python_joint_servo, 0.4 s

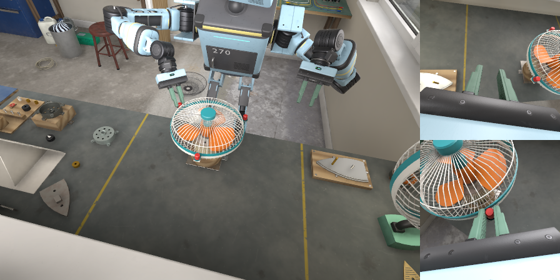R joints 136 52 -101 119 -109 45 38, 567 -134 190, 57 46 -68, 64 -77 1, 16. L joints 95 53 -26 117 -116 97 30, 562 315 297, 70 -15 -70, -21 -98 -1, 30. Torso joints 344. Base. Camera 1233 115 797, -64 -11 -76, -22 97 4
right.servo_j([2.379, 0.908, -1.771, 2.072, -1.901, 0.790, 0.656])
right.gripper.move(0.016)
left.servo_j([1.655, 0.932, -0.454, 2.041, -2.019, 1.700, 0.524])
left.gripper.move(0.030)
torso.move(0.344)
base.move(0.000, 0.000, 0.000)

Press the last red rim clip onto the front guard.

right.servo_j([2.390, 0.906, -1.765, 2.071, -1.861, 0.814, 0.635])
right.gripper.move(0.001)
left.servo_j([1.657, 0.932, -0.453, 2.041, -2.018, 1.701, 0.524])
